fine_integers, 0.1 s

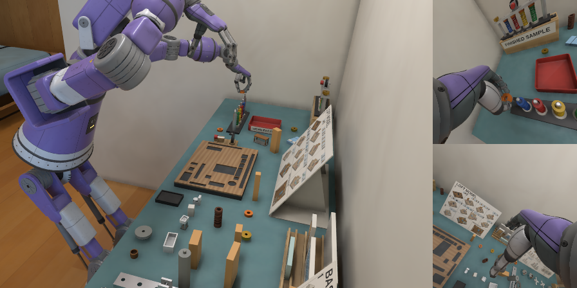R 462 -26 1304, 0 0 -100, 100 0 0, 96, tips 15 -12 123, 21 106 124, 4 106 125, -13 107 122. L 420 748 947, 0 -1 -100, -81 -58 1, 18, tips 15 -32 123, 23 -64 125, 5 -65 125, -10 -43 56. Base. Camera 721 -963 1552, -21 86 -47, 96 27 6
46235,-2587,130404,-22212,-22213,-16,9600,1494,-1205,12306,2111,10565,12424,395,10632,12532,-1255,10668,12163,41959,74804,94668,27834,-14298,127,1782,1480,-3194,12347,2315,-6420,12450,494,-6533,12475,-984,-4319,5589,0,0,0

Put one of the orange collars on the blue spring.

46188,-2589,130403,-22205,-22210,-9,9600,1492,-1200,12307,2112,10562,12425,393,10631,12533,-1256,10665,12164,42046,75316,94156,27935,-14294,5,304,1731,-5847,11248,2167,-5105,11998,601,-5043,11777,-983,-4327,5592,4,9,0
